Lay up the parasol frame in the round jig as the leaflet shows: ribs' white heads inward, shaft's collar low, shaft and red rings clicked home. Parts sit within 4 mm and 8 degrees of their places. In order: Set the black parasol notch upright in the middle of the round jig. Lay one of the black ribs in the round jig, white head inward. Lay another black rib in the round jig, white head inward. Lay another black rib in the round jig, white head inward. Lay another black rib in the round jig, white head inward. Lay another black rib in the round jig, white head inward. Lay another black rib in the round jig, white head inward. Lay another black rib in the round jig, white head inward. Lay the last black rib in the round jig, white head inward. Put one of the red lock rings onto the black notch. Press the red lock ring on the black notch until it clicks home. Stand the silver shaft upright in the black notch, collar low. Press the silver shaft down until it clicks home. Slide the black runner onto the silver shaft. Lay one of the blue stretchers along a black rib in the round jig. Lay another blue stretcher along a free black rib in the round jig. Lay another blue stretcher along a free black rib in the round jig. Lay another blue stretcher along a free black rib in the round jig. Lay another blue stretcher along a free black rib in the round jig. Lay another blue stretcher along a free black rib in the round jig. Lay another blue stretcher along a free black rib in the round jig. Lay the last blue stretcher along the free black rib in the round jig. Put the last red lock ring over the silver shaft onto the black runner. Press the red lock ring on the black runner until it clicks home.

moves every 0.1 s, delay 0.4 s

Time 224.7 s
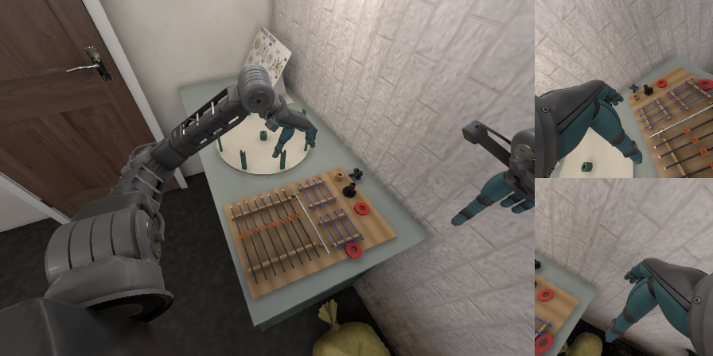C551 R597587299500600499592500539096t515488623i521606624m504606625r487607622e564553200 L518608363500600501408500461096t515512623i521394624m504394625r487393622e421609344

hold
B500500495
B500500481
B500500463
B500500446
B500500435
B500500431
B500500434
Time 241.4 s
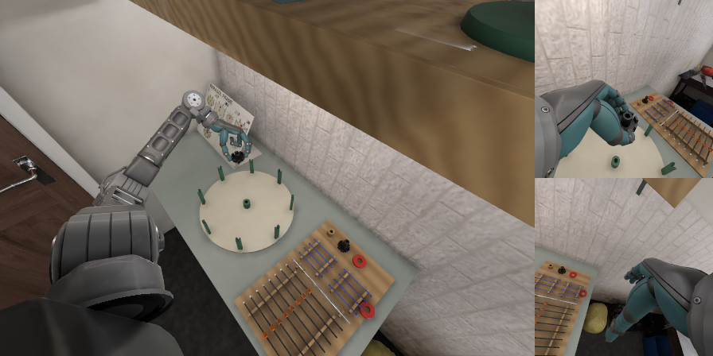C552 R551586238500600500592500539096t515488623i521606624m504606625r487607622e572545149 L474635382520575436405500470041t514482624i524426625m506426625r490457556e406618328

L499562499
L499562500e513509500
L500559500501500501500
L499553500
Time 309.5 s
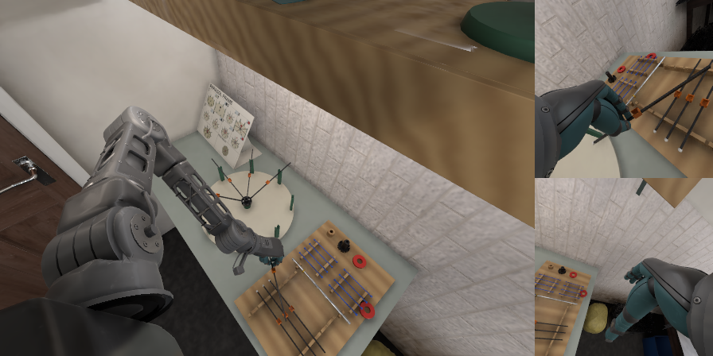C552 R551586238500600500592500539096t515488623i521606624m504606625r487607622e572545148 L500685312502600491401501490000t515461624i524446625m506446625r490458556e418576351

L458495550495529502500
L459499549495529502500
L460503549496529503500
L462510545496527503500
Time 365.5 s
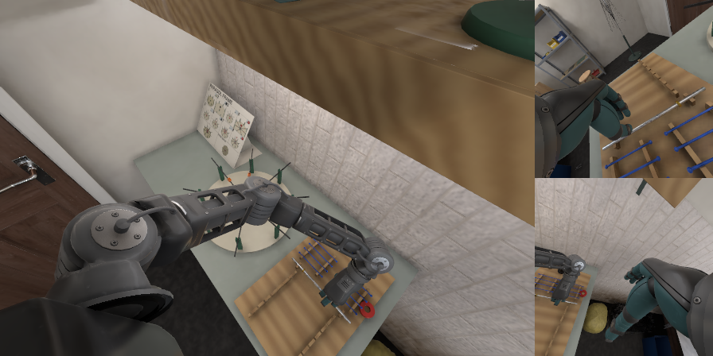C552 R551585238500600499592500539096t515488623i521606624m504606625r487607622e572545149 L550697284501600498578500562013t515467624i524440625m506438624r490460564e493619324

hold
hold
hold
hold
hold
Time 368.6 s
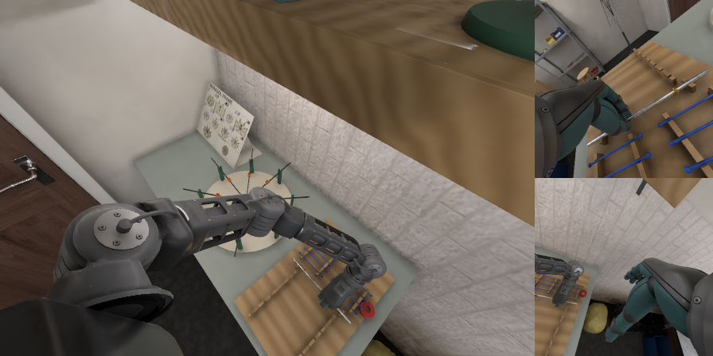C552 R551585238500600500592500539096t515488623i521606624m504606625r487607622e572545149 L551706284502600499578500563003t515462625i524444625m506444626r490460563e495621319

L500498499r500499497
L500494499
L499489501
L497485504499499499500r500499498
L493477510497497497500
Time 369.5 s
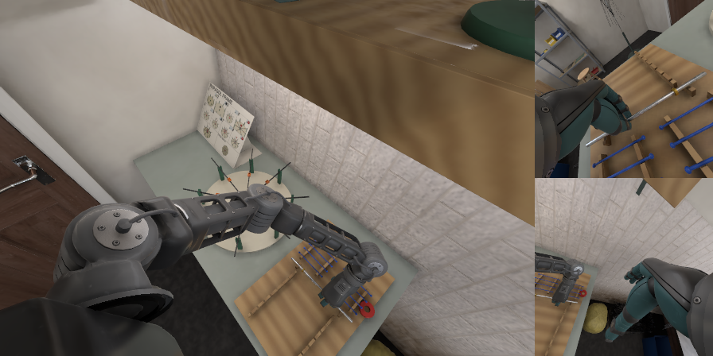C552 R551585238500600500592500539096t515488623i521606624m504606625r487607622e572545149 L550702285503600498577499564003t515462625i524443625m506444626r490458557e492619324

L466462546490483483500
L465466548491482482500
L464469549492482482500
L463472550493483481500
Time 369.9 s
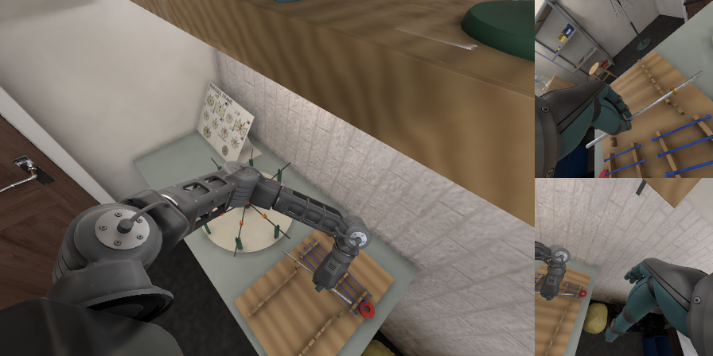C552 R551585238500600500592500539096t515488623i521606624m504606625r487607622e572545148 L543685297518598490566496575003t515462625i524443625m506444626r490458556e467611344

L463474551495483480500
L462477551496483480500
L462479551498484480500
L463481552499484480500
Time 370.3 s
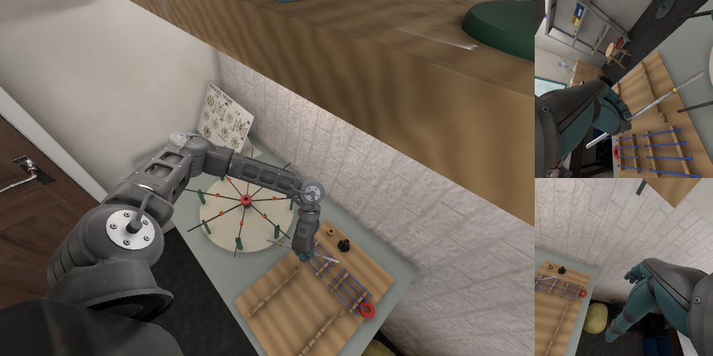C552 R551585238500600500592500539096t515488623i521606624m504606625r487607622e572545148 L530670316545588486544492590003t515462625i524443626m506444626r490458556e435593353

L463482553501483479500
L463485553502482478500
L463487553504482478500e475484485
L465492550505484479500e479495488
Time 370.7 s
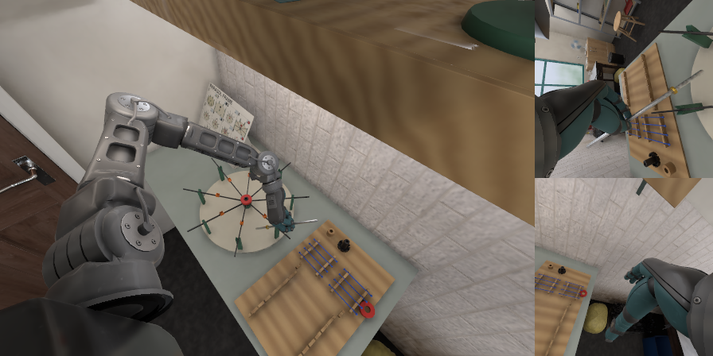C552 R551585238500600500592500539096t515488623i521606624m504606625r487607622e572545148 L516661336569572495519487597003t515462625i524443625m506444626r490458556e417567351

L467496546506486480500e485503492
L473501538505489485500
L482502527504492490500
L491502515
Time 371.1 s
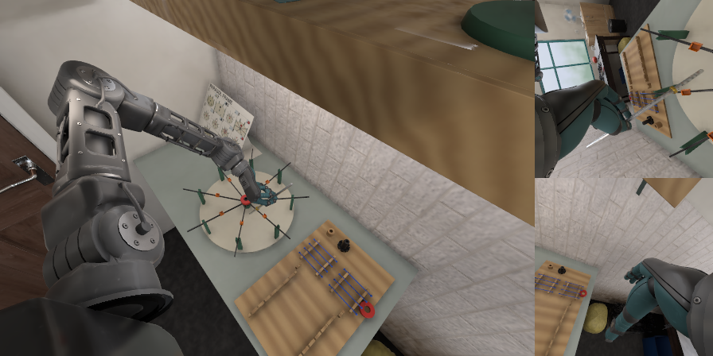C552 R551585238500600500592500539096t515488623i521606624m504606625r487607622e572545149 L502655358585550516491483598003t516462625i524443625m506444626r490458556e408558345

hold
L499500501i498506498r500499500
hold
hold
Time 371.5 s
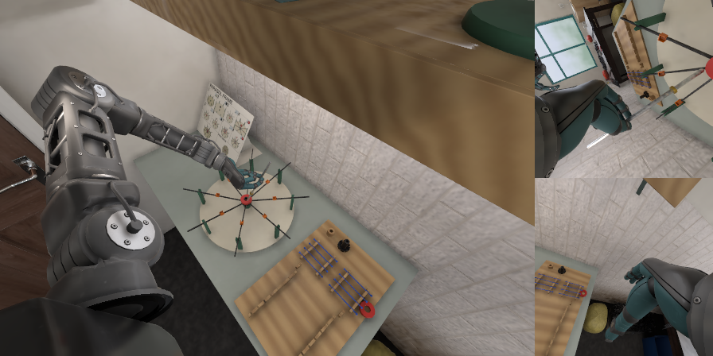C552 R551585238500600500592500539096t515488623i521606624m504606625r487607622e572545149 L492654373589532531474481595003t516462625i524443625m506444626r490458556e406560344

hold
hold
hold
L500501500502500501500
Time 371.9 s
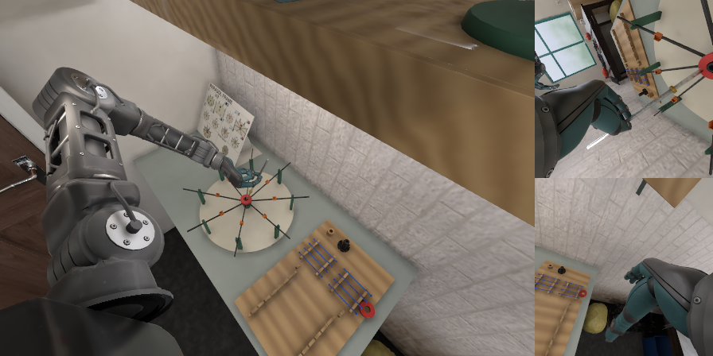C552 R551585238500600500592500539096t515488623i521606624m504606625r487607622e572545149 L492654374589532531474481595003t516462625i523443626m506444626r490457556e406560344

L500502500503500502500
L500503500504500503500
L500502500504501503500
L499501500
hold
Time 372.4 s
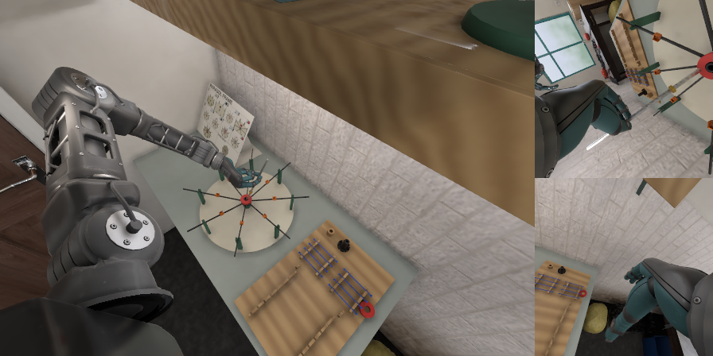C552 R551585238500600500592500539096t515488623i521606624m504606625r487607622e572545149 L492655374589533532474478594003t516462625i523443626m506445626r490457556e406559344

Lt500488496i499507497
hold
hold
hold
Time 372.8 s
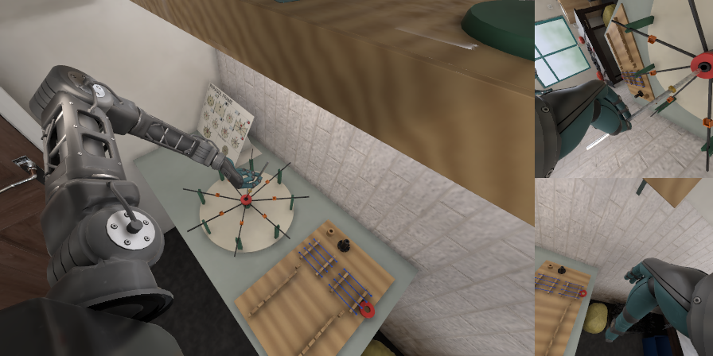C552 R551585238500600500592500539096t515488623i521606624m504606625r487607622e572545149 L491655374589534532476474594003t516462625i523443626m506445626r490457556e406559344

hold
L500503501
L500505501
L501505500
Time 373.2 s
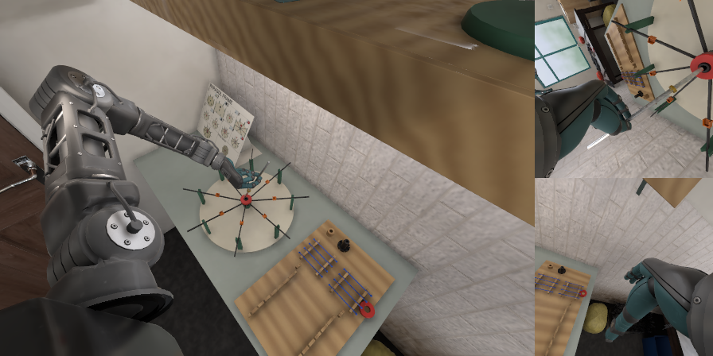C552 R551585238500600500592500539096t515488623i521606624m504606625r487607622e572545149 L491655374588534532476474594003t515462625i523444625m506445626r490457556e406559344

L502504499
L503503499
L503503499
L503503499
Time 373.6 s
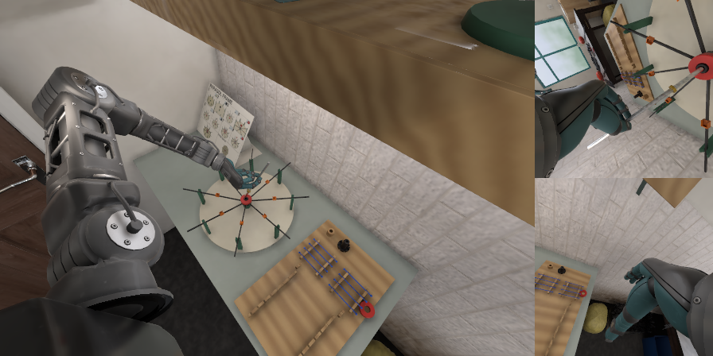C552 R551585238500600500592500539096t515488623i521606624m504606625r487607622e572545149 L491657374588534532476475594003t515462625i523444625m506445626r490457556e406560344

L503503499
L501503500
L498502501
L497502501
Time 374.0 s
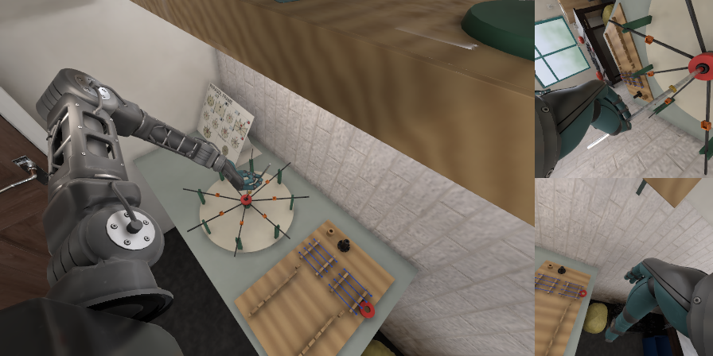C552 R551585238500600500592500539096t515488623i521606624m504606625r487607622e572545149 L492658374588534532476475594003t515462625i523444625m506445626r490457556e407561345

hold
L499500500
hold
hold
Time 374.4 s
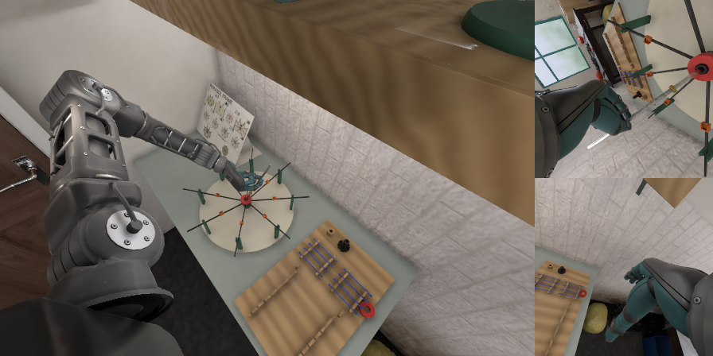C552 R551585238500600500592500539096t515488623i521606624m504606625r487607622e572545149 L492659374588534532476474594003t515462625i523444625m506445626r490457556e407561345

hold
Lt499488496i499506498
hold
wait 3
L496499501500500498500
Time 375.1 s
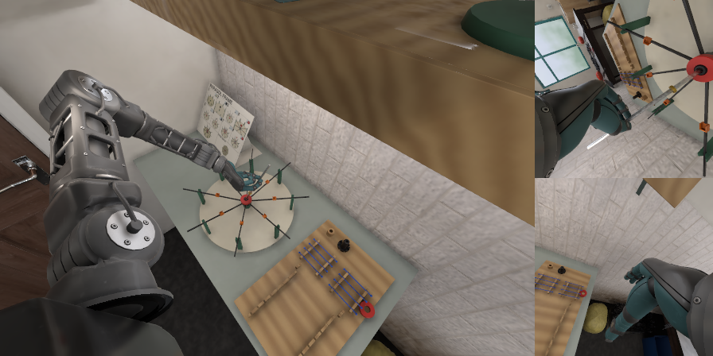C552 R551585238500600500592500539096t515488623i521606624m504606625r487607622e572545149 L492659374588534532476475594003t515462625i523443625m506444626r490457556e407561345

L492499502499500495500
L485499503498500491500
L481499504497500487500
L476500506496500485500
L475502506496500484500
L477504505496500485500
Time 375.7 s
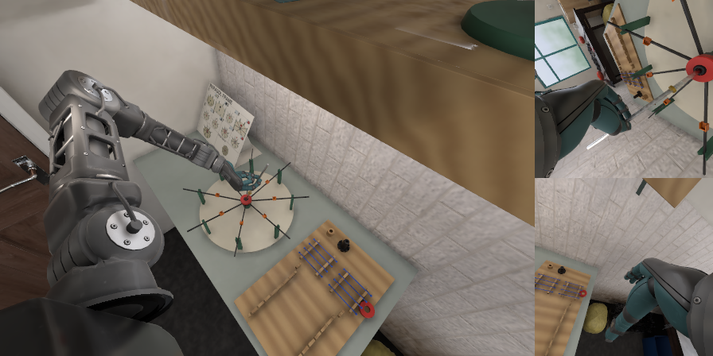C552 R551585238500600500592500539096t515488623i521606624m504606625r487607622e572545149 L490659374590530532475477594003t515462625i523443625m506445626r490457556e407562345

L481505504497499487500
L487505503498499491500
L493505502499500495500
L498504501
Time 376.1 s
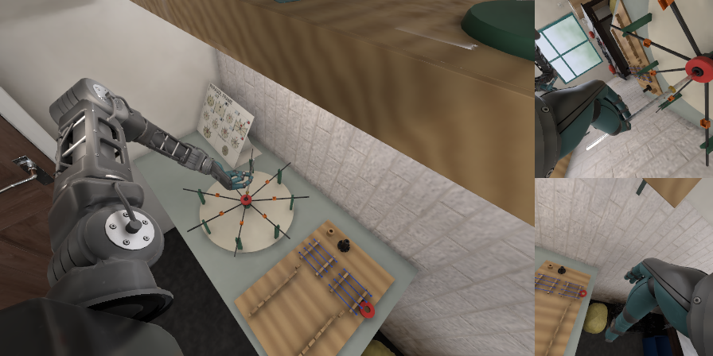C552 R551585238500600500592500539096t515488623i521606624m504606625r487607622e572545149 L481658377594513531471488595003t515462625i523443625m506445626r490457556e410569348

L500503500500500499500
hold
hold
hold
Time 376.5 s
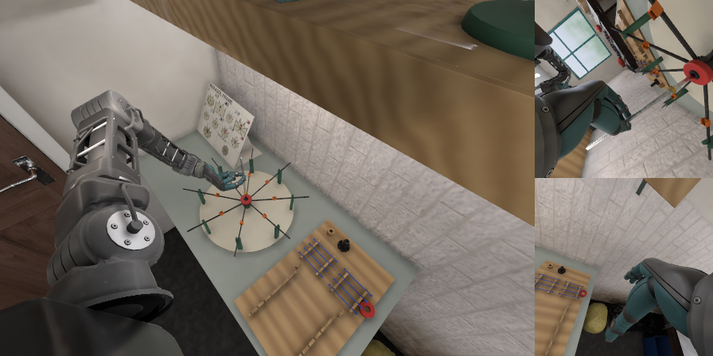C552 R551585238500600500592500539096t515488623i521606624m504606625r487607622e572545149 L476660378595503531469494595003t515462625i523443625m506445626r490457556e414574349

Lt500494498i500503499m500503499
L500501500t499500500i500501500m500501500
Lt500502500i500498500m500498500
Lt500504500i500496500m500496500
Lt500510499i500489500m500488499r500501502
Lt500518499i500482500m500482499r500501505
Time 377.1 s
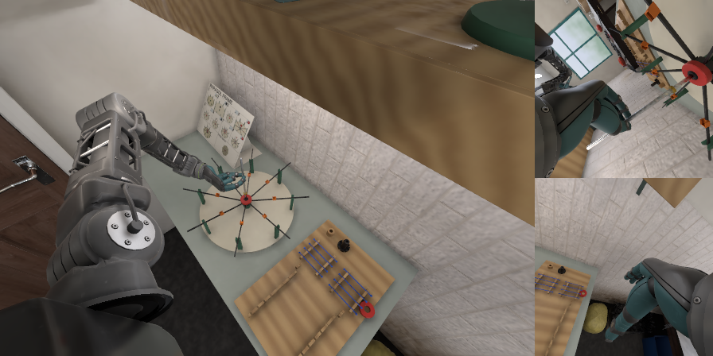C552 R551585238500600500592500539096t515488623i521606624m504606625r487607622e572545149 L476660378595503531469494595004t515463625i523443625m506444626r490457556e414575349

Lt500514499i500487500r500501505
L499500500m500492500r500501506
L497500499t500502500r500501505
L494500498r500501504
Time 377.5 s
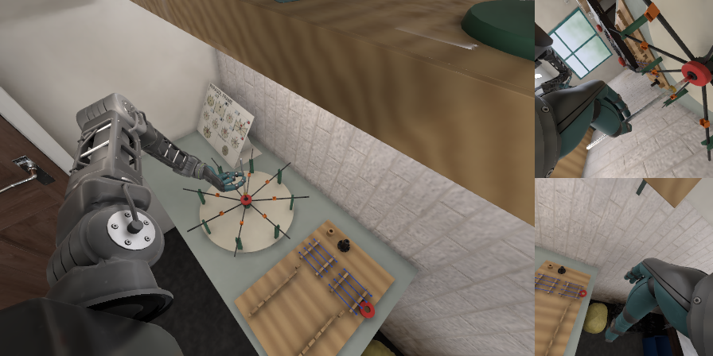C552 R551585238500600500592500539096t515488623i521606624m504606625r487607622e572545149 L476661378595503531469494595018t515469625i523436625m506437626r490458557e414575349

L490499497
L486499496
L483499495r500500501
L483500494
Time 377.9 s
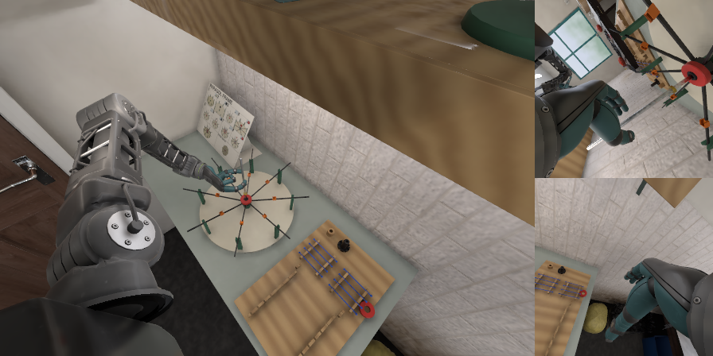C552 R551585238500600500592500539096t515488623i521606624m504606625r487607622e572545149 L475661377595503531469494595041t515481624i523426625m506425626r490459565e414574349

L487500495
L492500497
hold
L499500499
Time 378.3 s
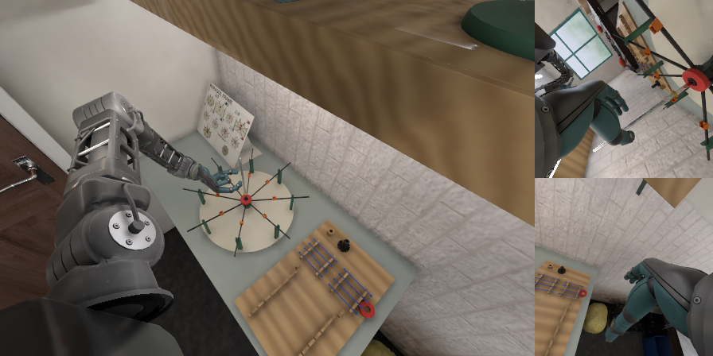C552 R551585238500600500592500539096t515488623i521606624m504606625r487607622e572545149 L470660376595503531469494595040t515481624i523426625m506425626r490459566e413573349

hold
hold
hold
hold
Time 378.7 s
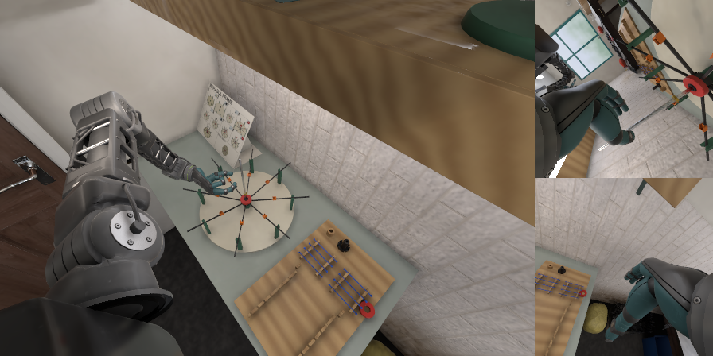C552 R551585238500600500592500539096t515488623i521606624m504606625r487607622e572545149 L467660375595503531469494595040t515481624i523426625m506425626r490459566e412573349

Lt512494501i501490500m500497501
Lt539475494i502472498m500478503r500501515
Lt552455479i503450486m500454498r497481544
Lt540439462i502445474m498437484r494432550
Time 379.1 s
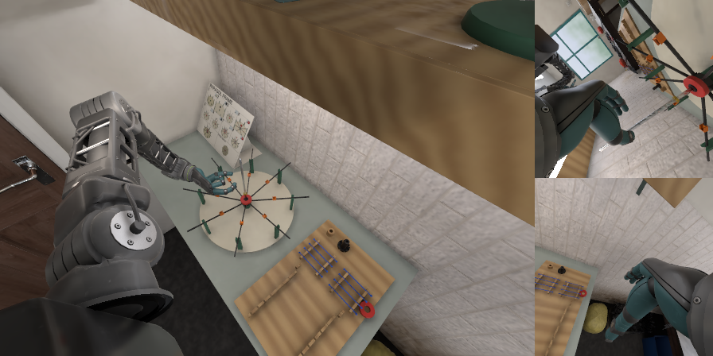C552 R551585238500600500592500539096t515488623i521606624m504606625r487607622e572545149 L467660375595503531469494595040t515481624i523426625m506425626r490459566e412573349

Lt505436455i501463479m498450479r493403521
Lt489457468i500484488m498473484r496419493
Lt486479485i500492492m499489491
Lt493495497i500496495m500492493r500490492
